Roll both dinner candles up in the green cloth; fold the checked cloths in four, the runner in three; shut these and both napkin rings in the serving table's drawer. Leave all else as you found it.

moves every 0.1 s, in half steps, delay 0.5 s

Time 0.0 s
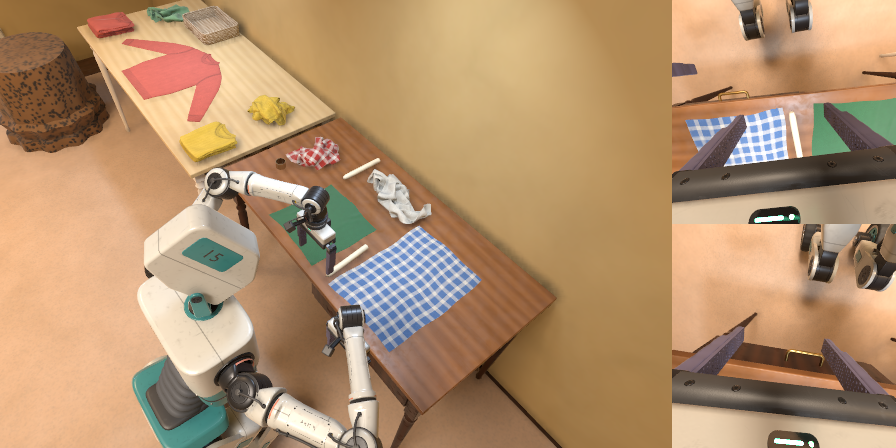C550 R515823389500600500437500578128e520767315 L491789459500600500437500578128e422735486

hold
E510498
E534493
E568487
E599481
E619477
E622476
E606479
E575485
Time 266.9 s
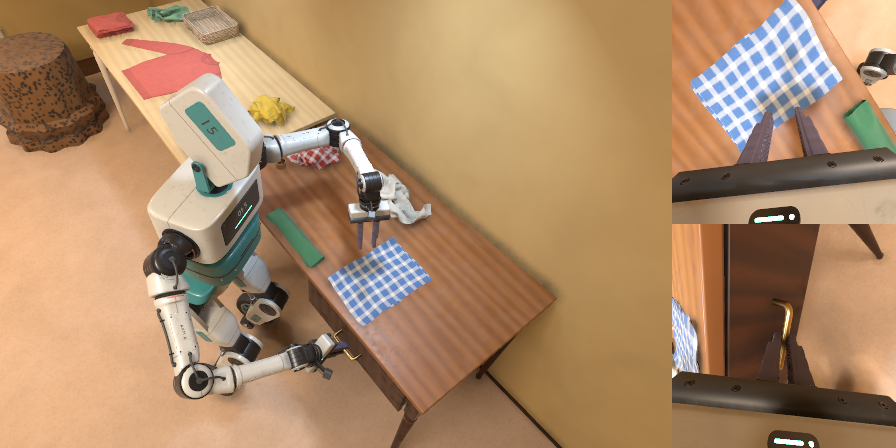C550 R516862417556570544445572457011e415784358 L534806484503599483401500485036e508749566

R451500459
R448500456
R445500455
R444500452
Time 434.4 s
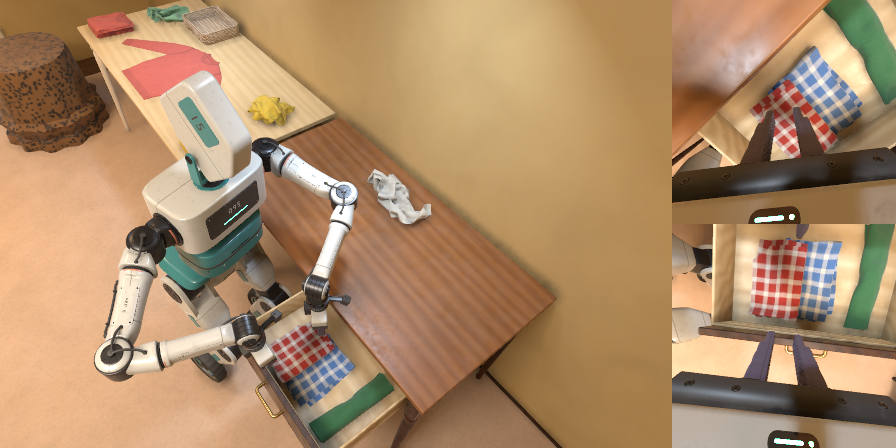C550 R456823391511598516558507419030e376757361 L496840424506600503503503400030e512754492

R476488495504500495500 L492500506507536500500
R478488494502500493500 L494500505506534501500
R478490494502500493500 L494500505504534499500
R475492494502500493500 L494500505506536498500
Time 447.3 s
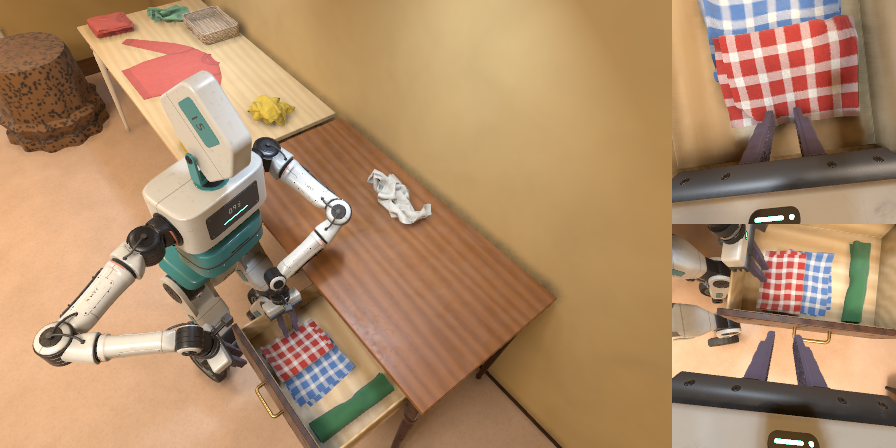C550 R438815387529593522558501419030e343751368 L469874436517596476419500441032e509774494

hold
hold
L500502500
L502504499
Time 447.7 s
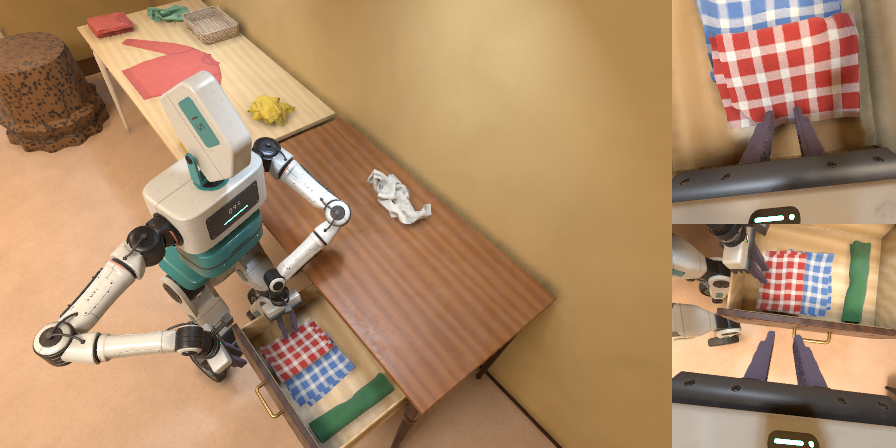C550 R438815387529593522558501419030e343751368 L469875435517596476419500441032e508775494

L502506499
L499504498
L499504498
L502504499
L502504499500500500494
L500504497
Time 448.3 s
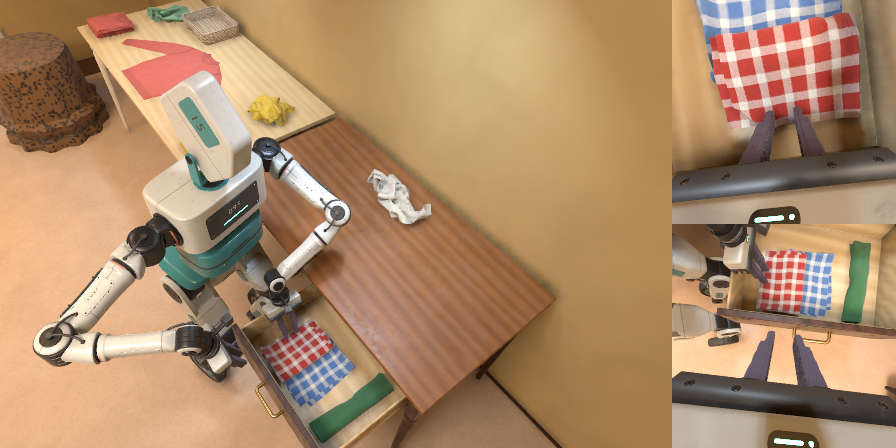C550 R438815387529593522558501419030e343751368 L469876435517596476419500441032e508775494

L499504498500500500490
L498504497500500500490
L495504496500500500490
L494504495
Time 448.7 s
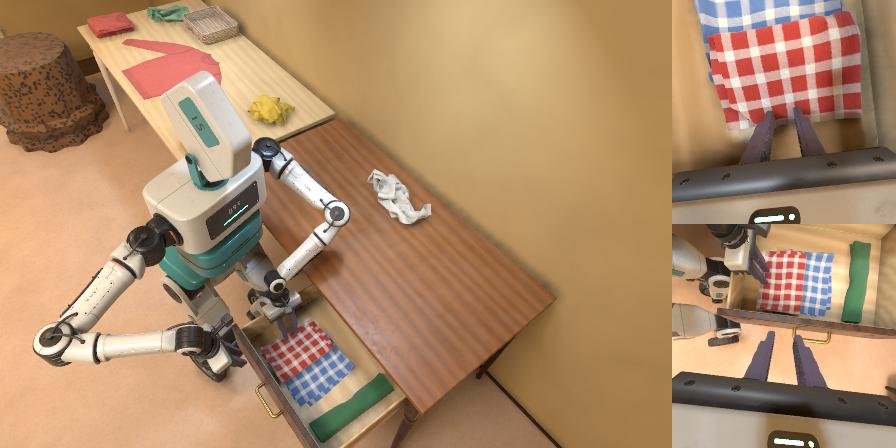C550 R438815387529593522558501419030e343751368 L469876435517596476419500441032e508775494

L494504495498500501490
L494504495498500501490
L495506496500500500494
L493506498
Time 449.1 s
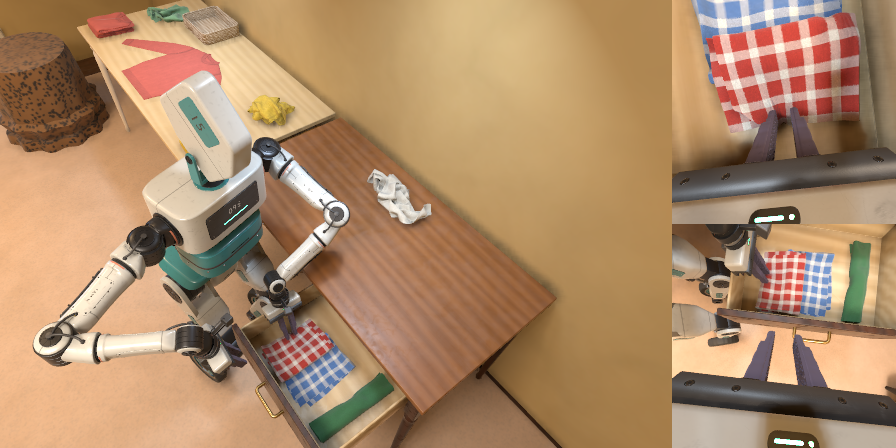C550 R438815387530593522558501419030e343751368 L469876435517596476419500441022e508775493

L494504499501500502495
hold
hold
L498506501500500500500
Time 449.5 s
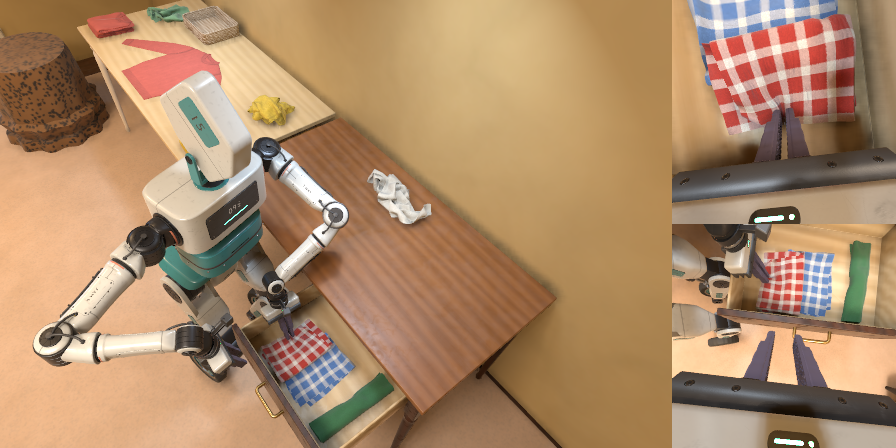C550 R438815387529593522558501419030e343751368 L468876433517596476419499441003e507776492

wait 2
L500498500
L498494501
L500490500
L500486500
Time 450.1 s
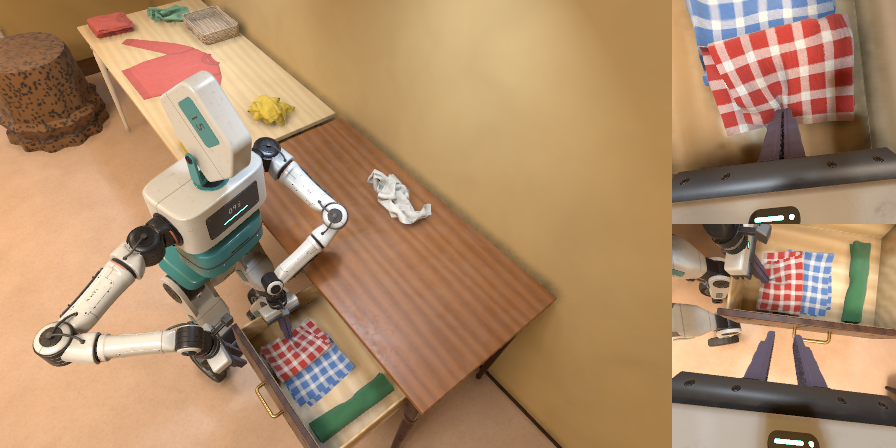C550 R438815387530593522558501419030e343751368 L467876433517596476419500441002e506776492

L499482498
L500478497
L499474496
L498470494
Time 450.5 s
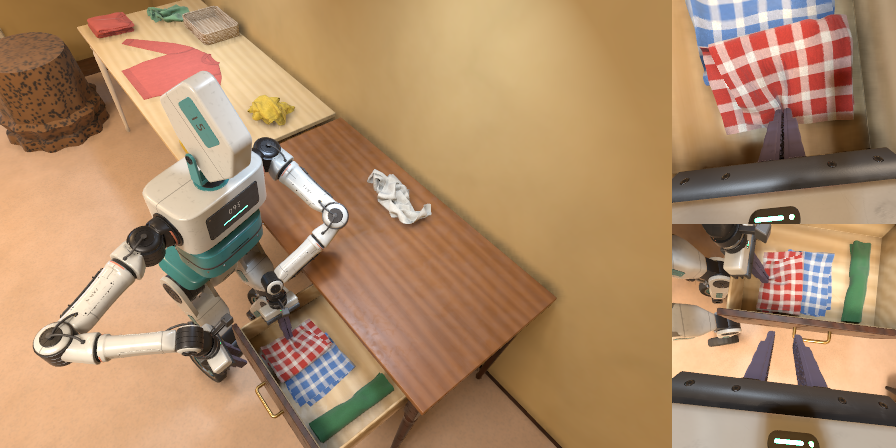C550 R438815387529593522558501419030e343751368 L467875433517596476419499441002e506776492

L500466493
L500466490
L501480494
hold
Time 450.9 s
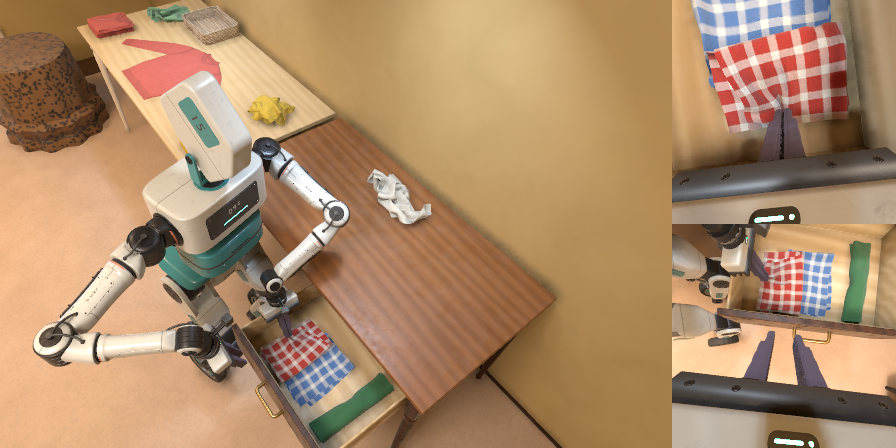C550 R438815387530593522558501419030e343751368 L467871433517596476419499441002e507774492

L500500500
hold
hold
L496496495506500508500
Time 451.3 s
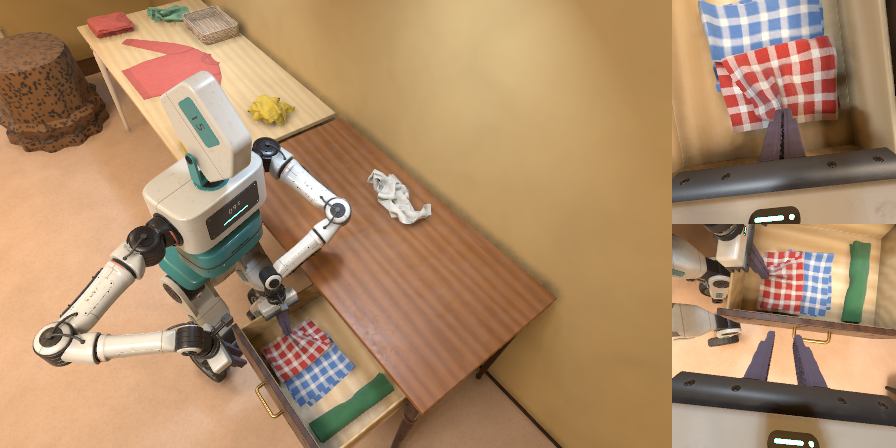C550 R438815387530593522558501419030e343751368 L467864431517596476419500441002e508770491

L493494490512500519500
L493492488514502522500
L492494489513502520500e502492499
L490496490513502520500e499494496
L490498490510502520500
L491500492509500518500
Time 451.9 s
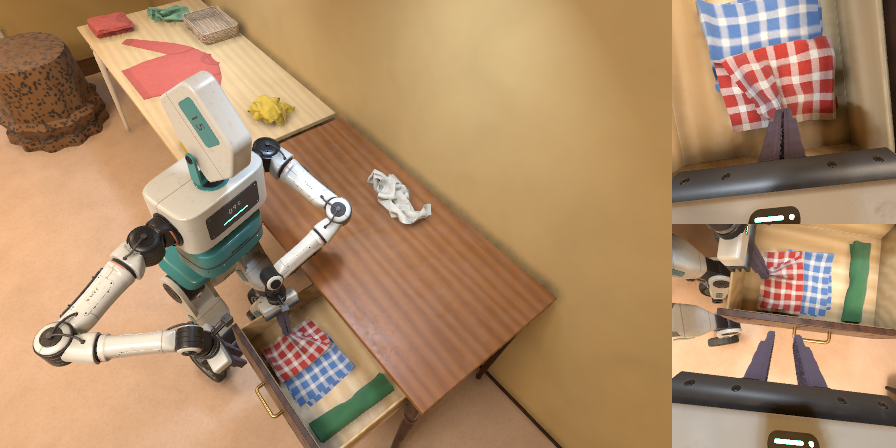C550 R438815387529593522558501419030e343751368 L466863430513597479419498441002e509769491

L492502493506500515500
L492504493507500512500
L491506494504500512500
L491508494504502512500
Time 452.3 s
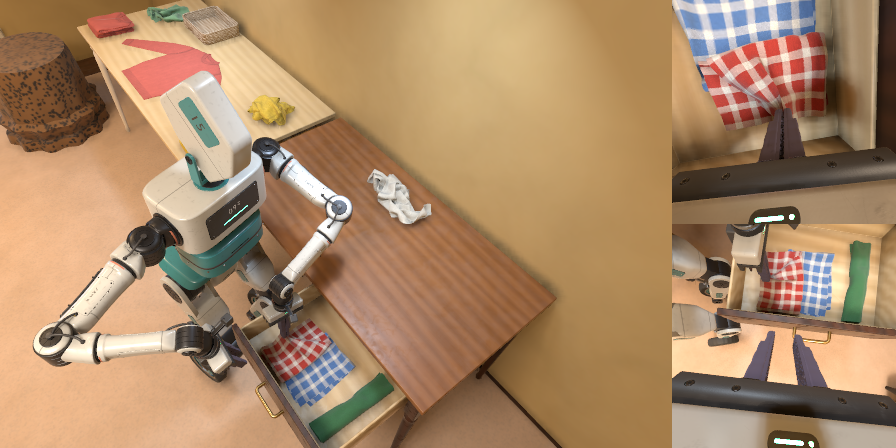C550 R438815387529593522558501419030e343751368 L464862428497599489419491441002e509768491

L494508495504502512500
hold
L499502498
hold
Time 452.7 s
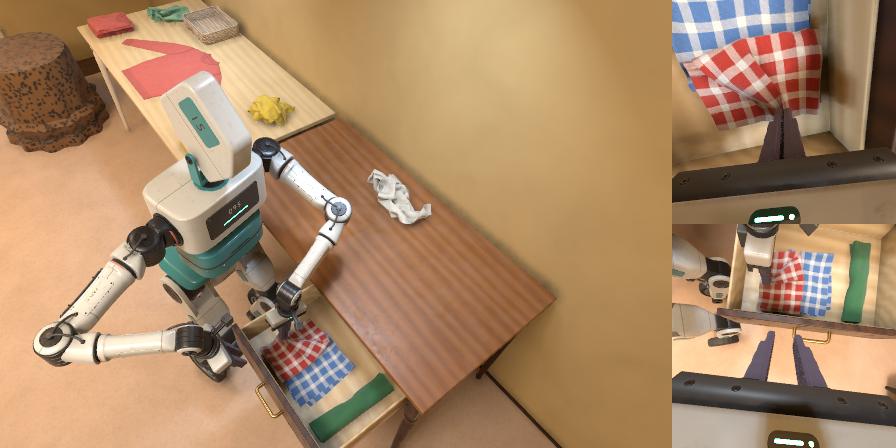C550 R438815387529593522558501419030e343751368 L463863426486599495421486441002e508770491

hold
hold
L504488495505500496500
L507478492510500493500
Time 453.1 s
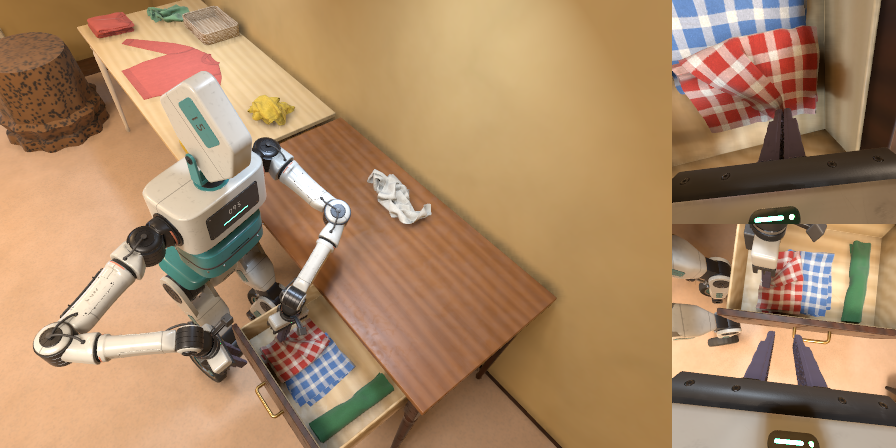C550 R438815387529593522558501419030e343751368 L461864426480598497421482441002e507773491

L508472491511500492500
L508472491511502492500
L508472491511502492500
L506476491510500493500
L504484495506500495500
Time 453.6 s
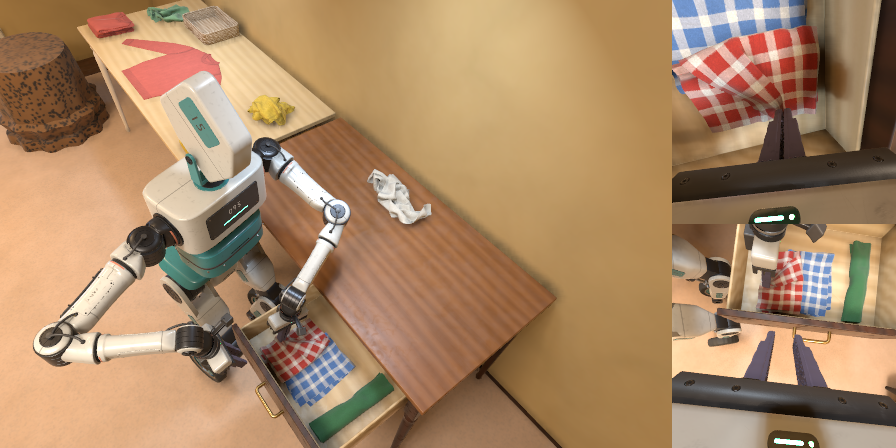C550 R438815387529593522558501419030e343751368 L462863425481598498421483441002e507772490

L503494498
hold
hold
hold
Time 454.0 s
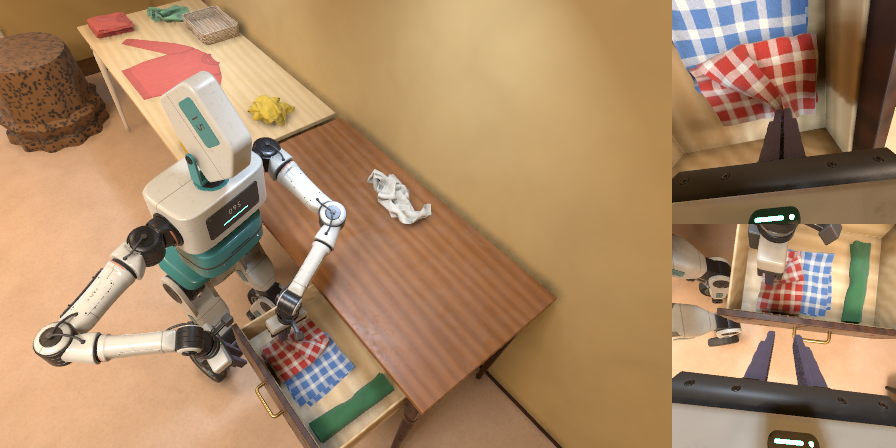C550 R438815387529593522558501419030e343751368 L463857423487599506420493441002e503768483

hold
hold
L502506509497500492500
L504514519494500485500
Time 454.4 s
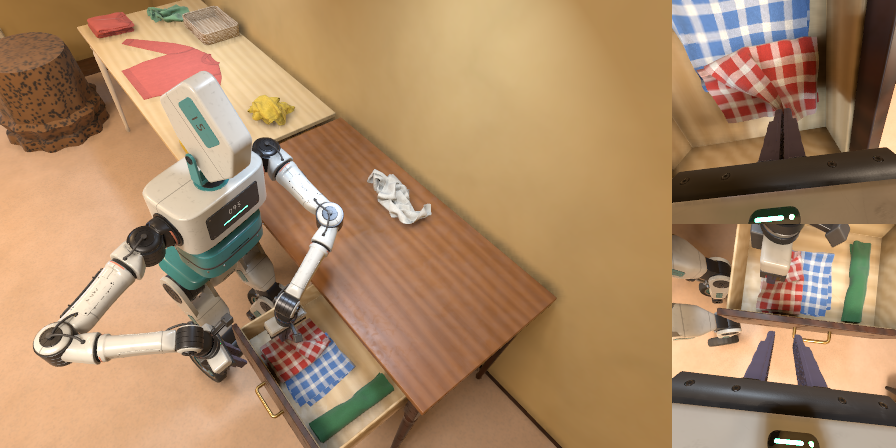C550 R438815387529593522558501419030e343751368 L464855422489599509420497441002e501766481

L504516522491500482500
L504516522491500482500
L504518519491500482500
L506518518490500483500
L506520515489502486500
L509522516489500488500
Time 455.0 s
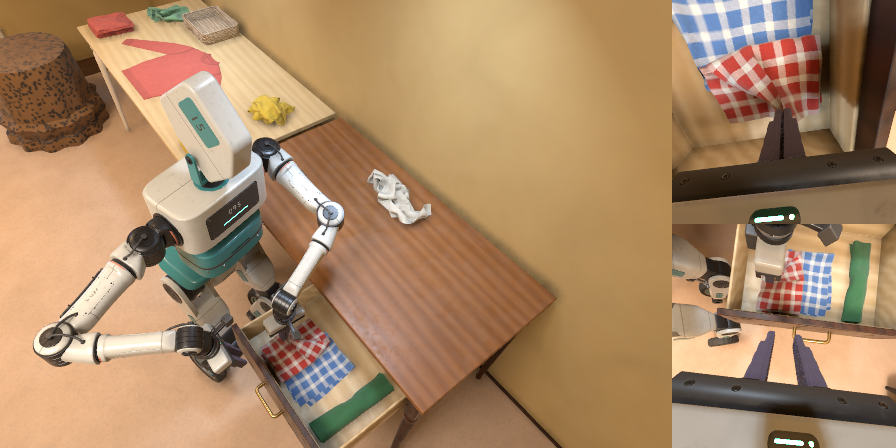C550 R438815387529593522558501419030e343751368 L464857424495600507420500441002e503765482

L509524516488500491500
L508524514488500491500
L506522511488500491500
L504522509490500490500
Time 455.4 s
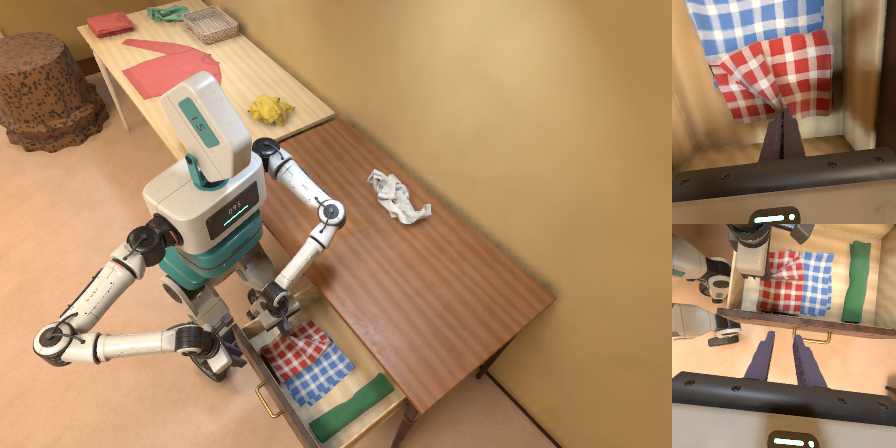C550 R438815387529593522558501419030e343751368 L466861429510600498420507440002e504764483

L502522506491502494500
L500522503492502499500
L500520503491500502500e503508508
L500518503492500503500
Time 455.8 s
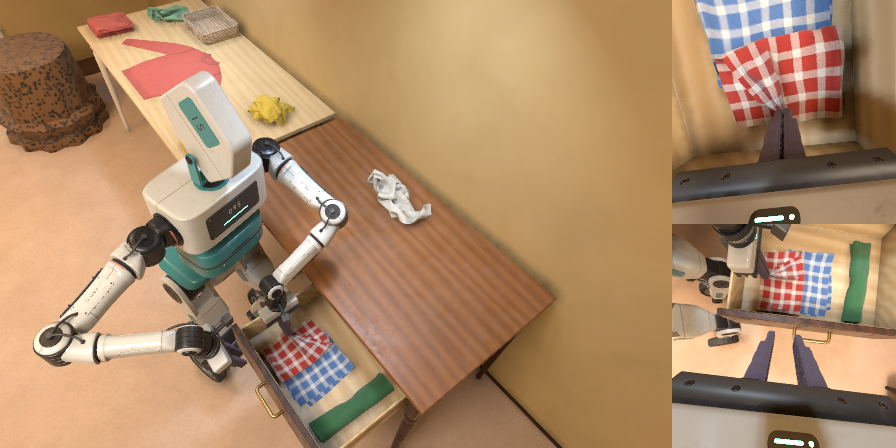C550 R438815387529593522558501419030e343751368 L467866432516598490420507440002e505766485

L500518503492502503500
L500518503492502503500
L498512501
hold
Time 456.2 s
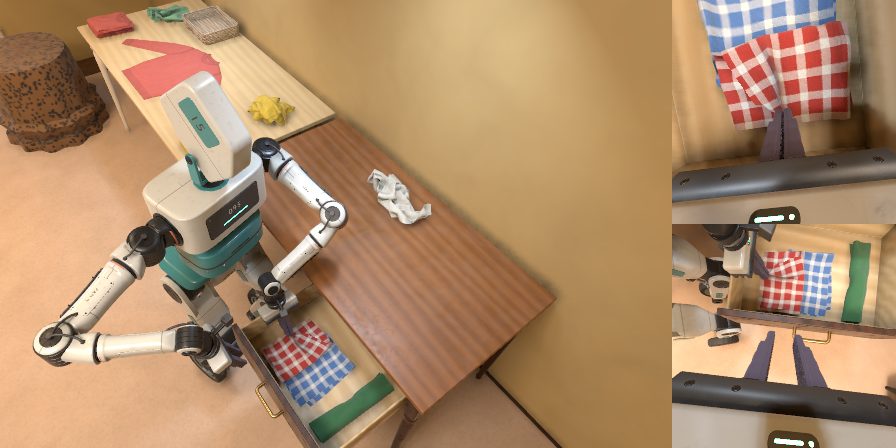C550 R438815387530593522558501419030e343751368 L468871433520597483420506440002e505769487

hold
hold
L498490497504500502500
L496482495506500505500
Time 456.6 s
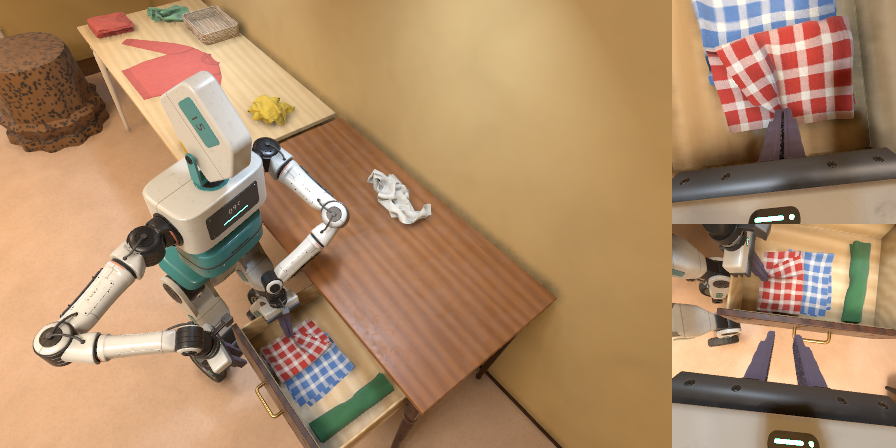C550 R438815387529593522558501419030e343751368 L468874434517596477420500441002e507771489

L498476494509500506500
L498474494509500506500
L495472494510500507500
L494472492510500507500
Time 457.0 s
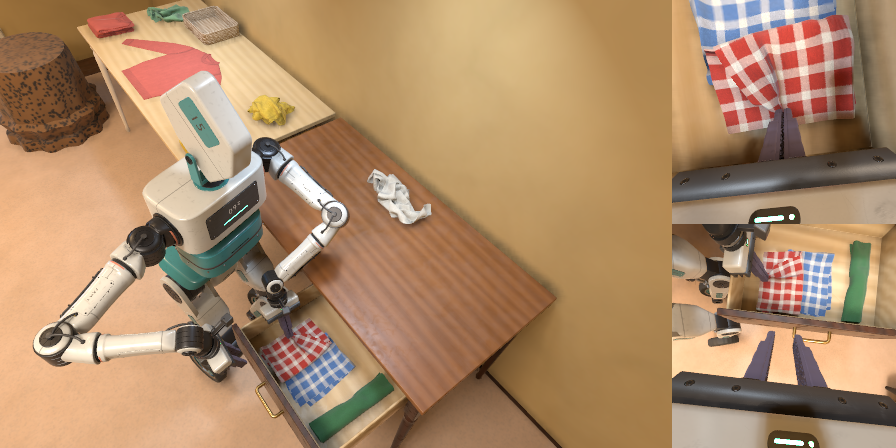C550 R438815387529593522558501419030e343751368 L467875434517596477419500441002e507772489

L496470491512500509500
L497468490514500509500
L496466488517500512500
L498464487518500514500
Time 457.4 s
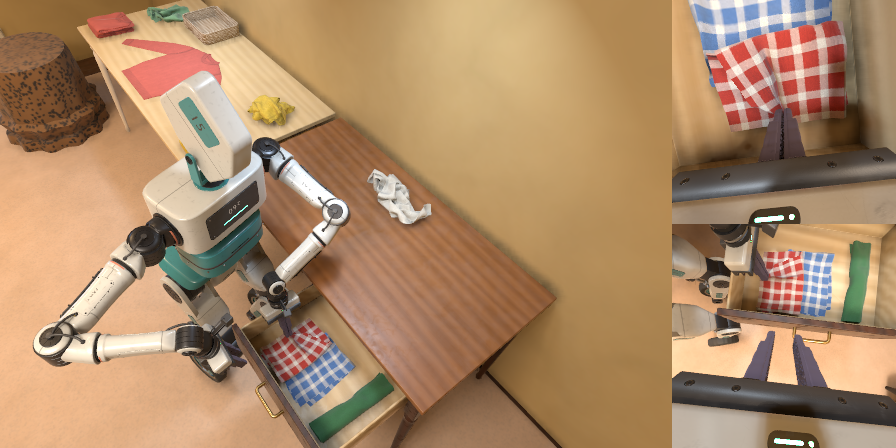C550 R438815387529593522558501419030e343751368 L467869433513598483419500441002e507768488

L499462486518500514500
L498464484517500512500
L497476490510500507500
hold
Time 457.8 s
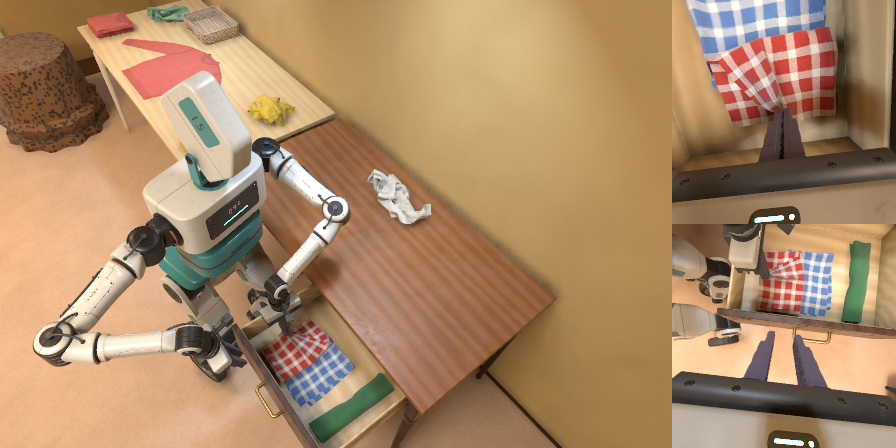C550 R438815387529593522558501419030e343751368 L466863431506600493419501441002e507764487

hold
hold
hold
hold
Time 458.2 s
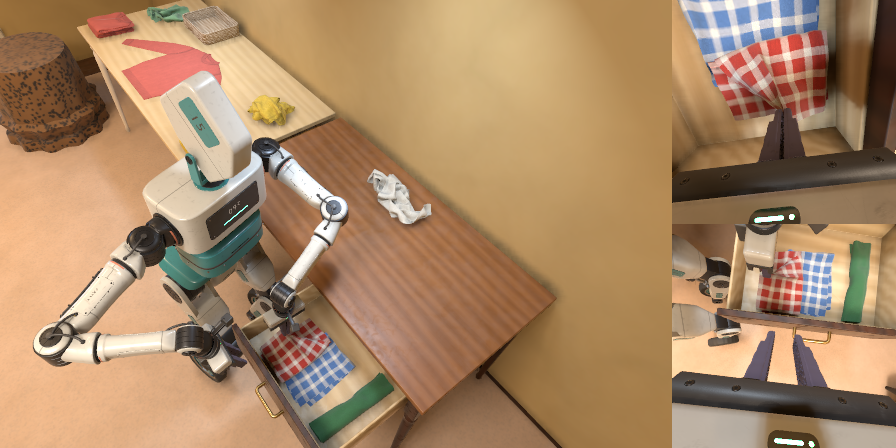C550 R438815387529593522558501419030e343751368 L465855427496600505419500441002e505762484

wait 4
L500512500498494501500
L500524497496488501500
L501528494496484501500
L501524492496484501500
L501522492496484501500
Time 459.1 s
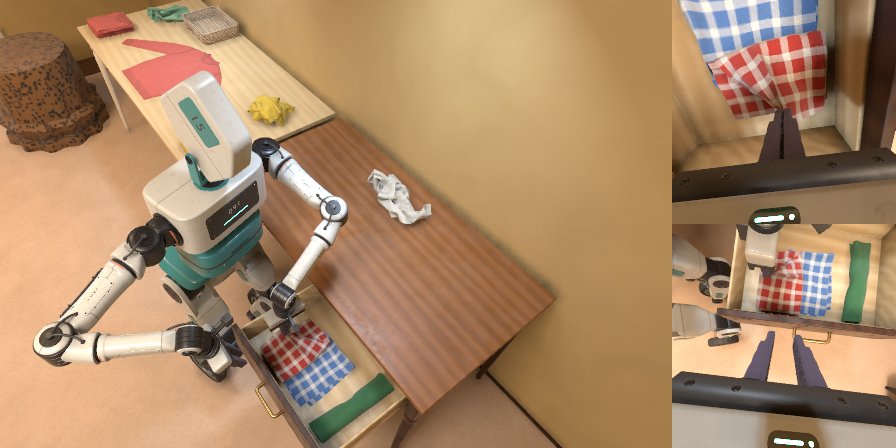C550 R438815387529593522558501419030e343751368 L465855427496600506419500441002e505761484

L500520490497484500500
L501518484497480500500
L499518478496474501500
L500516473496472501500e488508491
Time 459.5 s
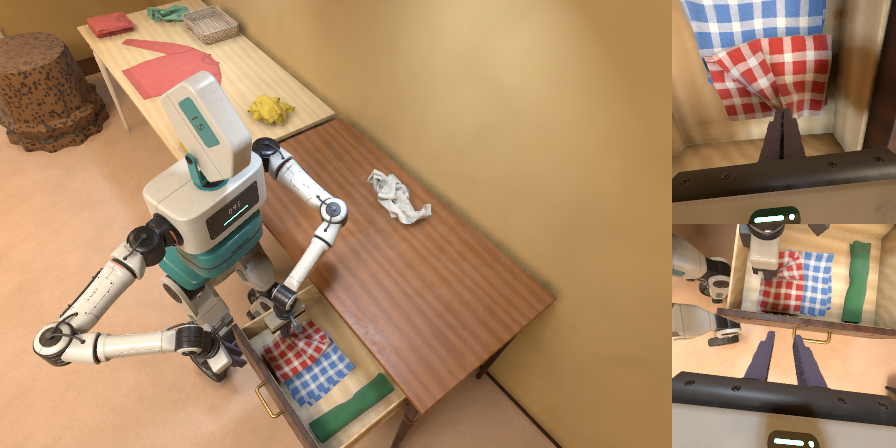C550 R438815387529593522558501419030e343751368 L465859426495600503425498434002e505764484

L503512468496472501500
L502510466497472500500
L503510468498472501500
L503506470498474501500
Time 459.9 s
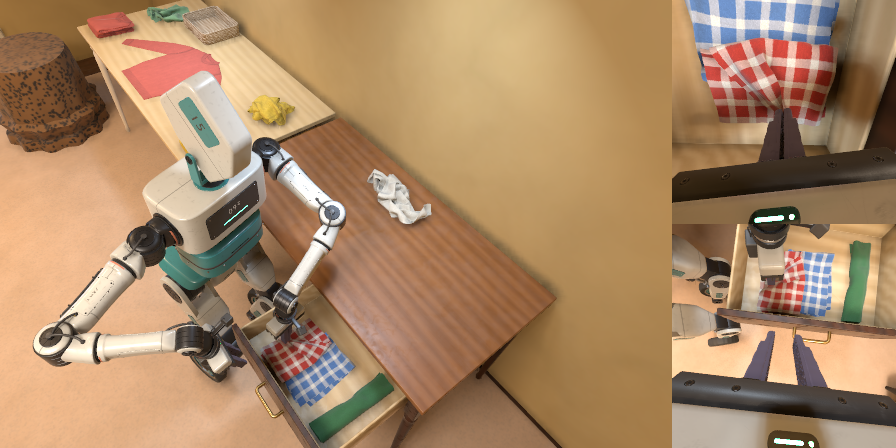C550 R438815387529593522558501419030e343751368 L465864424494600500435496424002e504767484

L501504472498474501500
L502502473500474500500
L504502475501476502500
L502502476501476502500
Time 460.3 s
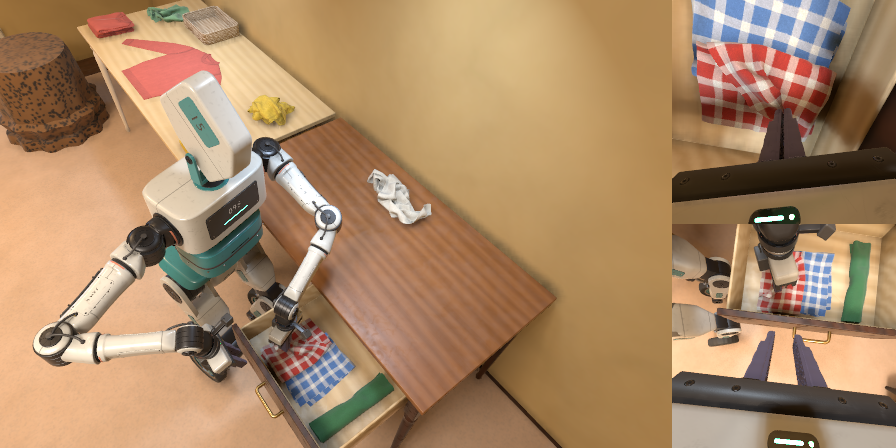C550 R438815387529593522558501419030e343751368 L466867416494600497455494411002e500770481

L503502478501478502500
L502500486500486500500
hold
hold
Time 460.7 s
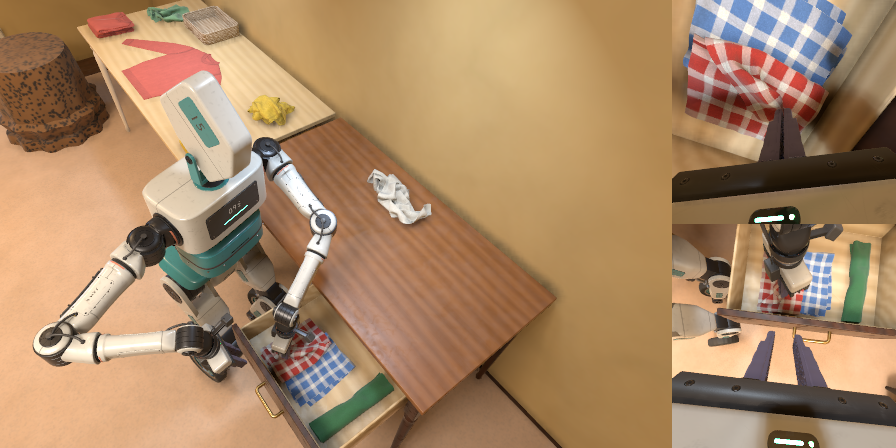C550 R438815387529593522558501419030e343751368 L466867411494600495471494405002e497771479

hold
L500504497500500500512
L500506493500500500520
L497504490
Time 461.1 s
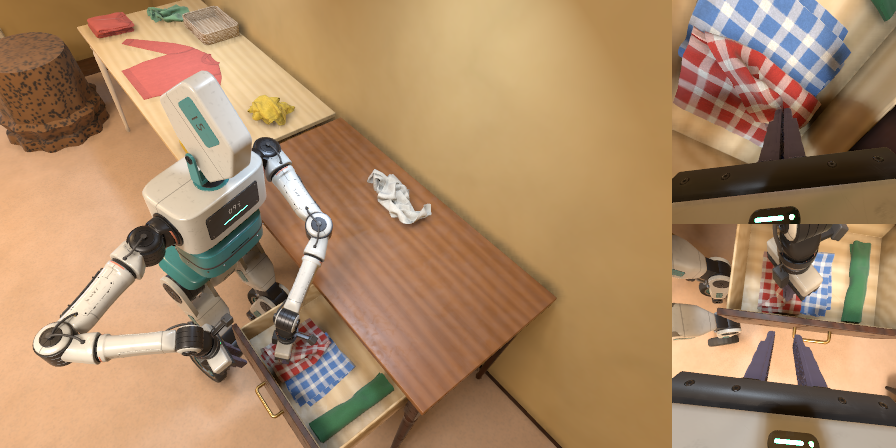C550 R438815387529593522558501419030e343751368 L467867407494600495483495402002e493773476

L498500487
hold
L498498497
L500490500
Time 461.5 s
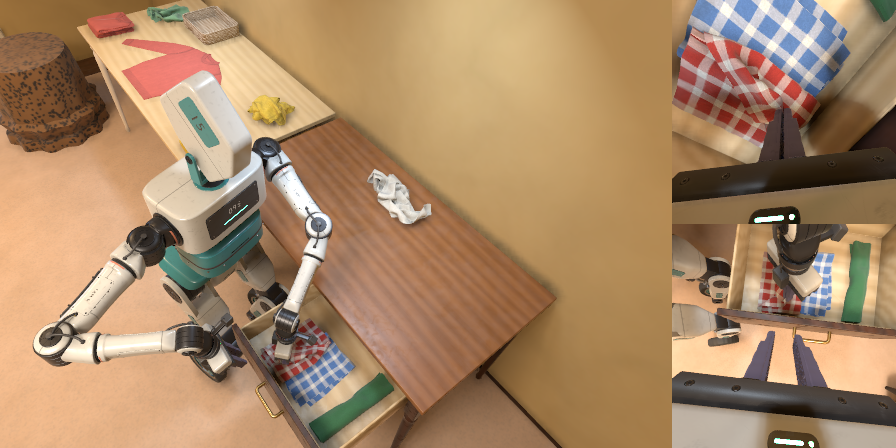C550 R438815387529593522558501419030e343751368 L467868407494600495483494402002e493773476

L500478500
L502466499
L500458500
L500460500
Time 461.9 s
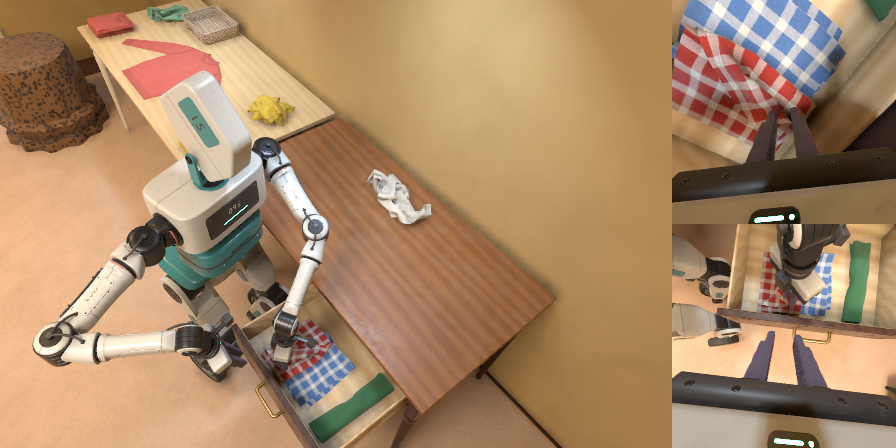C550 R438815387529593522558501419030e343751368 L466868405494600495483494402022e491773475

L498468501
L502480509503502498500
L504488519504504495500
L506492531504506495500
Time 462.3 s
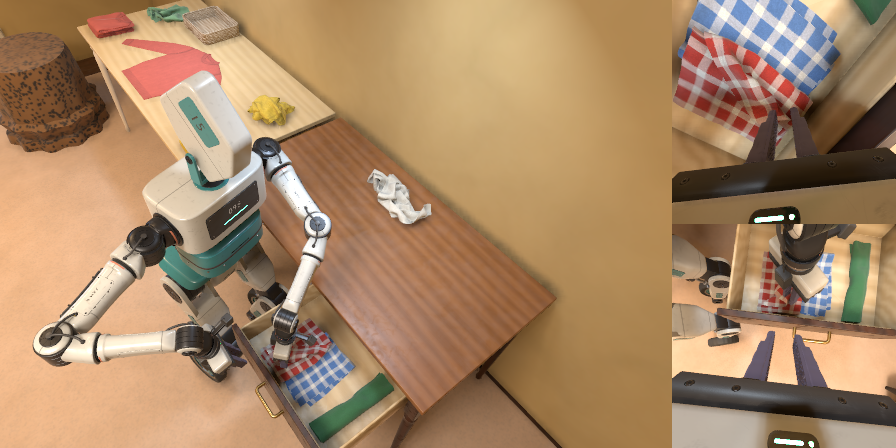C550 R438815387529593522558501419030e343751368 L466863404494600495483494402022e492771475

L508494544504506495500
L509498556505506494500
L510498557506506495500
L506498535503506498500
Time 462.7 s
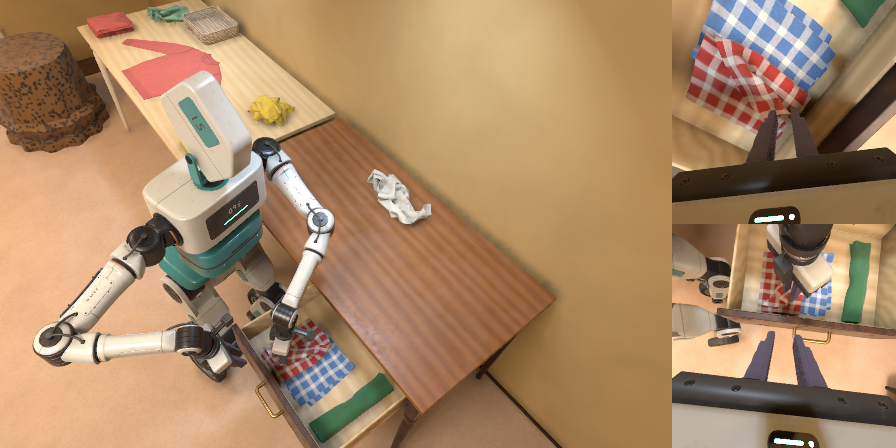C550 R438815387529593522558501419030e343751368 L466857406495600496482496402022e495767475

L502500513
hold
hold
L494516499500490500500
